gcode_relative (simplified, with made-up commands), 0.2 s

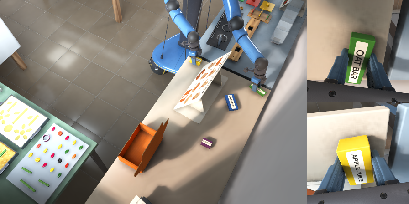R 449 237 24, 0 20 -98, -100 3 0, 48. L 503 688 24, 8 20 -98, -93 36 0, 35. Base. Camera 1620 485 1507, -43 -22 -87, -42 91 -2

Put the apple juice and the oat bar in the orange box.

T1 G91 G1 X0.0 Y-10.2 Z28.3 A0.0 B0.0 C0.0 S42.2
T2 G91 G1 X-3.7 Y-10.1 Z28.0 A0.0 B0.0 C0.0 S29.3
